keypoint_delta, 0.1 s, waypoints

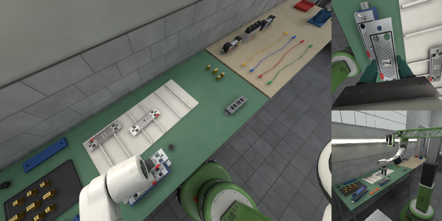R -83 525 -32, 0 100 0, -62 0 79, 53. Base. Head -37 66. Camera 1490, 0 91 41, 100 0 0

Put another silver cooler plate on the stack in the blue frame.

R499500444493500505505500492 B500500500 E499498
